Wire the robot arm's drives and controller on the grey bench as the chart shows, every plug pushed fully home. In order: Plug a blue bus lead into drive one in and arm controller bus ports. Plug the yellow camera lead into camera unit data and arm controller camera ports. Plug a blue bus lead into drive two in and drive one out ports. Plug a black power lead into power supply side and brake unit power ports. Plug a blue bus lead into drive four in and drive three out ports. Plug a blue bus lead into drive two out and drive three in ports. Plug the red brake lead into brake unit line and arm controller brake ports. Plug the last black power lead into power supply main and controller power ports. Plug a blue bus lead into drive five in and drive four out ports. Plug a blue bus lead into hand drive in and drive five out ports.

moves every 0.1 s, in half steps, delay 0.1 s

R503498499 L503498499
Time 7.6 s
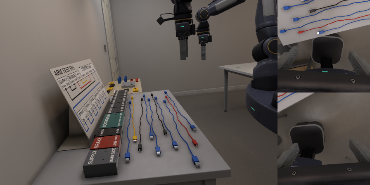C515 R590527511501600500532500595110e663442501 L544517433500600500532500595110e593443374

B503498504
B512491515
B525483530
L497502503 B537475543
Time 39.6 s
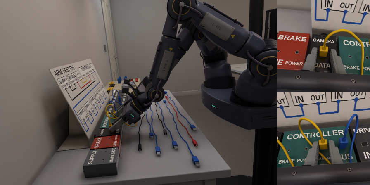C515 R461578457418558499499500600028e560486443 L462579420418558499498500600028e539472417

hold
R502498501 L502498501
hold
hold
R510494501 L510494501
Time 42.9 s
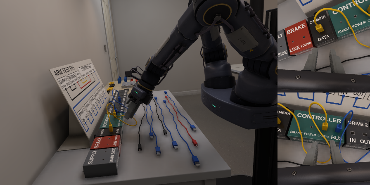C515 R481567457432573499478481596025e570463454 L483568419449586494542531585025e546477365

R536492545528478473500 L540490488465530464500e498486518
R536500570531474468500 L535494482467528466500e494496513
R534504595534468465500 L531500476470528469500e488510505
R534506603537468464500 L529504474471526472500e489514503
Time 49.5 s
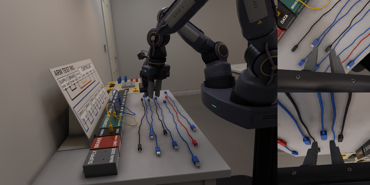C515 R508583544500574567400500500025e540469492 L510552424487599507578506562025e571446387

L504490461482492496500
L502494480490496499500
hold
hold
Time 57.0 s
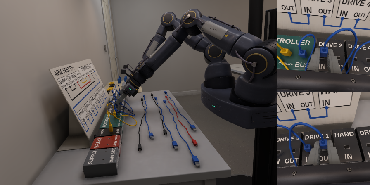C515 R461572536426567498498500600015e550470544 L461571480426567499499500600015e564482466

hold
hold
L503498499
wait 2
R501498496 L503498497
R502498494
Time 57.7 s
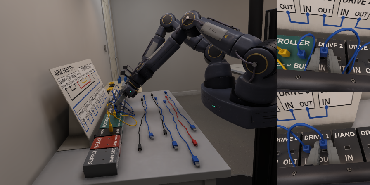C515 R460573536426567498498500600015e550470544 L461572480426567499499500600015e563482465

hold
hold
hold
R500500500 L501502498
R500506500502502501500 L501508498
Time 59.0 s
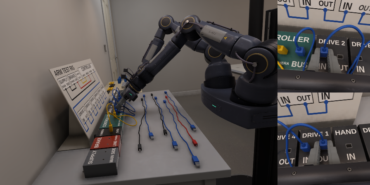C515 R460577536426567499499500600015e547473544 L461577480425567499498500600015e563487468

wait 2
R501504498 L501506498
R501508498 L501510498
R501514498 L501514498
R501518498499500497500 L501520496501500498500
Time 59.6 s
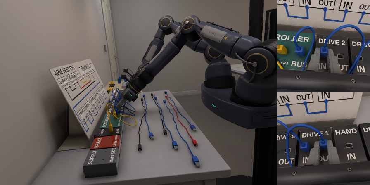C515 R460578536426567500499499600015e547474544 L461577480425566499498500600015e563488469

R501522498 L499524496
R501524498499500496500 L499526497
hold
hold
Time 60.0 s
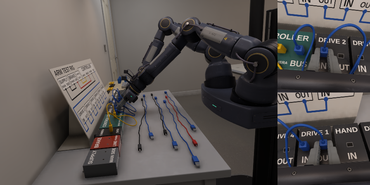C515 R460579536425567499499500600015e546475545 L461579480425566499498500600015e563489470

hold
R501508498 L501510496
R503500499501500498512 L501502496501500498512
R503498499 L501500496
hold
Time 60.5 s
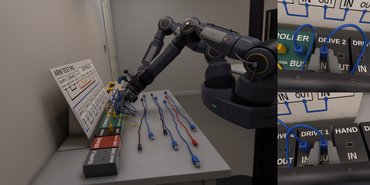C515 R460579536426567499499500600015e547474544 L461579480425566499498500600015e564489469

hold
hold
hold
L503498499
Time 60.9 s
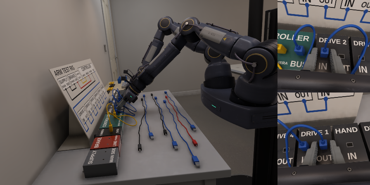C515 R460579536426567500499500600027e547474544 L461579480425567499498500600027e563488469

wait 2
R509494497 L509494499
R520488498 L520488498
R532480498503498499500 L534480500498502499500
R540474498506494494495 L542474499497504497495
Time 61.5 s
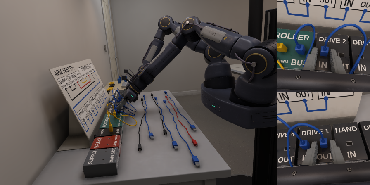C515 R463578536426567500499500600027e549471544 L463577480425567499498500600027e566486470

R544474500515484486500 L542472501496506494500
R542478499524476478500 L538476500492510491500
R538482500531470470500 L534480500487514489500e487450456
R536484499534468465500 L532482498485516487500e477448446
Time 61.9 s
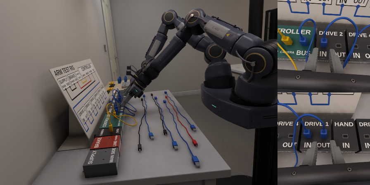C515 R471573536434575499486488598022e554463538 L471572480428570500504505600022e569477465

R535484501537466464500 L530482497486516485500
R535484501537464464500 L532480498488516486500
R535482503537464464500 L532480500487516487500
R534482505536466465500 L530482499485516487500
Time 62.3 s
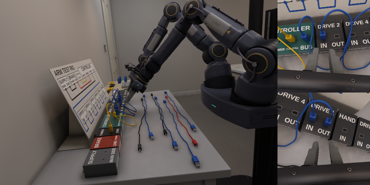C515 R478570536455589506457472586022e554456525 L477569480436576500516513598022e565467454

R534482507536466465500 L530484493484516484500
R532486506534468467500 L527486481484518484500
R529490509531470468500 L526490460480526479500
R526496510528474471500 L520498437473532474500
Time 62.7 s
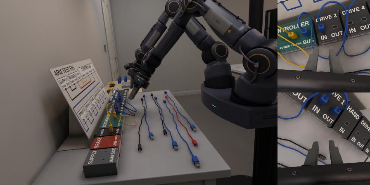C515 R484567538474594520432467565022e554455517 L483566478444583499530522593022e560462443

R520498515527476475500 L515504414470534469500
R518502516524478478500 L516508404468536469500
R516504516521478480500 L514506397467538466500
R516504516521478480500 L515506395465540466500
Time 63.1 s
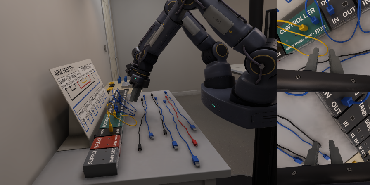C515 R488567541486593534416470546022e551457512 L486567461461592491557531576022e551461425

R516504516521480480500 L512506397464540467500
R517504518521480480500 L513508395464540467500
R517504518521478480500 L513506395465540466500
R515502518521478480500 L513504395467540466500
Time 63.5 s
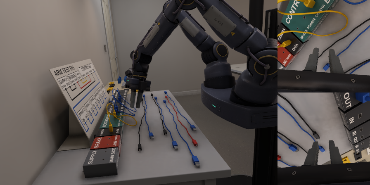C515 R491568545493589546407478529022e548459508 L488568439479595476583530548022e546463414

R516502516521480480500 L512504397466538468500
R516502516524480478500 L512504392464538467500
R516504516523480480500 L510504398466538468500
R513506517521480481500 L508506402467538471500
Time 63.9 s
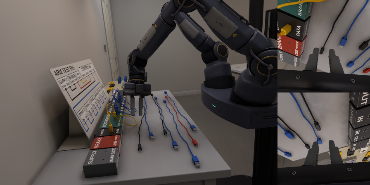C515 R494569548499581558401490512022e545462502 L490569418492590458597516517022e543465409

R512518514516482484500 L507518418473532474500
R510534509513488487500 L507532439479522481500
R506548506506494494500 L503548470489512490500
R503556503503498497500 L504556489
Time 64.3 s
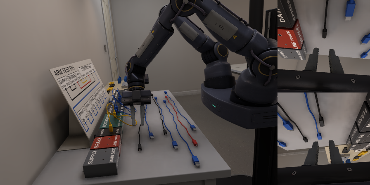C515 R496574551500574567400499501022e540468498 L491574403497583444600501496022e539470409

R504548501e472540483 L503546499
R503532499 L501530498
R503514497 L503514499
hold
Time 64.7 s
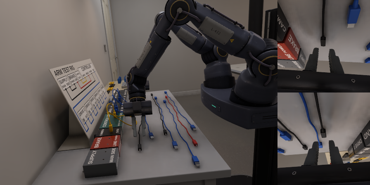C515 R496583551500574567400500500022e536474495 L491583402497582443600500495022e536475410

L502500501
hold
R502498501
R501502509500498500500 L500504494500496500500
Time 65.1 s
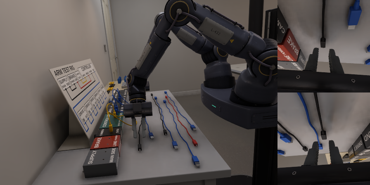C515 R496583551500574567400500500022e536474495 L491583402497582443600500495022e536475410

R501510517500496500500 L500512487500492500500
R501520523500494500500 L499522485500490500500
R501524523 L498528487500490500500
R503526516499496502500 L499530489
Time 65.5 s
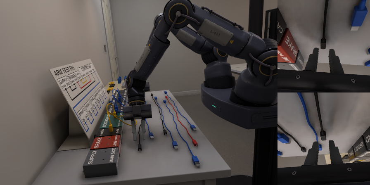C515 R496586555498574567400500497022e534476497 L490587400500582443600500500022e534478410

R501524504499498502500 L502524494
R502520501 L503518499
R502512501 L502512501
R503508499 L500506500
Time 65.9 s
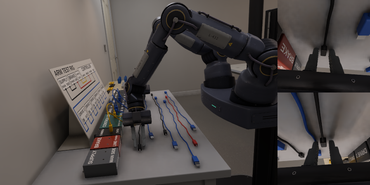C515 R496590556497574567400500496022e532479496 L490592399501582443600500502022e532481410

hold
hold
R502506501498500499478 L500502500500500500478
hold
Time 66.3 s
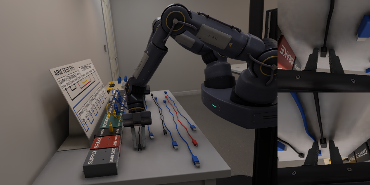C515 R496590556497574567400500496022e532480496 L490592399501582443600500502022e532482410

hold
hold
hold
hold
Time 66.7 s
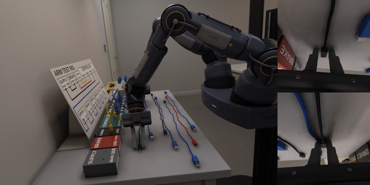C515 R496590556498574567400501497012e532480496 L490592399501582442600500502021e532482410

hold
hold
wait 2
R495498488497500503500 L501496496501498503500
R493490475496502505500 L500488494503498503500
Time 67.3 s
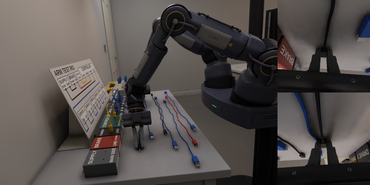C515 R496590556498574567400501497012e532479496 L490592399501582443600500502012e532482410

R493476456494504506500 L499472489504496506500
R495460444493508508500 L498460487506494506500
R493452430491510510500 L497452482510490509500
R494454422488512511500 L495454482511488512500
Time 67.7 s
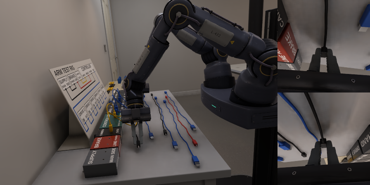C515 R494584544497577563400495502012e537472494 L489585397500585447600505507012e536475406

R490458413482516515500 L492456480517482518500
R490464402479522520500 L490458480522476524500
R488468393473526525500 L490460478530470531500
R486472388470530528500 L488462477533468534500
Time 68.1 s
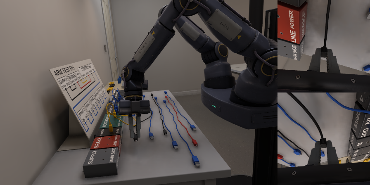C515 R492576525494585552403482518012e544464493 L487576392493591460595519525012e543466396

R486472388467532529500 L488462477535466536500
R483472383467532529500 L486460479536464537500
R484472386467530529500 L486460479536464537500
R483472383467530529500 L485458476536464537500
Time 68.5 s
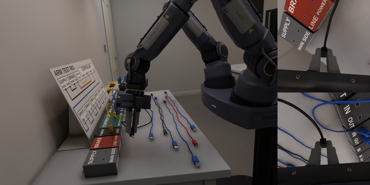C515 R488571501484593534415470544012e550459490 L484568388476595480579531553012e553458385

R484472388467530529500 L485458476535464536500
R482470387467532529500 L485458476535464536500
R484472388467530529500e530492453 L485460476535466536500
R483476383467530529500 L485462474533468534500
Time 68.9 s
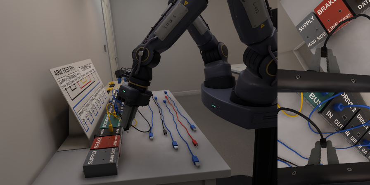C515 R484565477470594518435467568012e556456483 L480560383455589494553532579012e563454378

R482484381470530528500 L486470470530470531500
R479488378470530528500 L485478470527472528500
R479492378472528529500 L487488469522478524500
R481494376472528529500 L487492469520480521500
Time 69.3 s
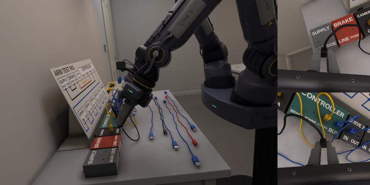C515 R480563452454589507458472586012e562459468 L477556376439579500531524592012e568453374

R482496372470528528500 L488494467520480521500
R480494374470528528500 L488496467520480521500
R479494378470528528500 L487496469519480521500
R480494378470528528500 L487494469519480521500
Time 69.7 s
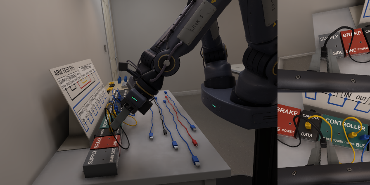C515 R475562426438579500481485597012e571469448 L474555369428569501514513598012e568455369

R479500390473524525500 L488492471519480521500
R476510404478520522500 L490494472517482520500
R470526438485514514500 L492496479514486515500
R467540466491508508500 L494496486510492509500e494508494
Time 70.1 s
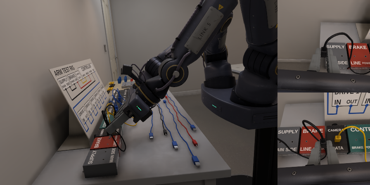C515 R470564406427569499497498600012e577487433 L472554363419559500501502600012e567458365

R465544491 L497496495504496506500e494504500
R470540501
R480528502499500502500
R489518503
